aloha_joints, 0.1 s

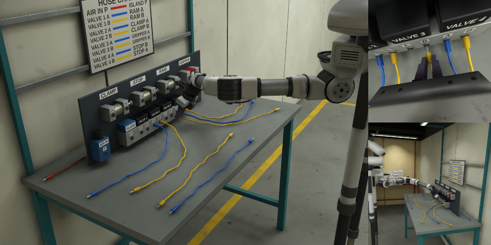R joints -40 92 102 84 -69 -58 -53, 928 -16 63, 50 -1 -87, 0 -100 0, 12. Torso joints 662. Base. Camera -54 1337 769, 53 -75 -41, -83 -56 -4
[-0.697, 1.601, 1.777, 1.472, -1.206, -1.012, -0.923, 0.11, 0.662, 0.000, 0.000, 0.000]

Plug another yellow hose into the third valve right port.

[-0.695, 1.600, 1.777, 1.468, -1.208, -1.012, -0.919, 0.00, 0.662, 0.000, 0.000, 0.000]
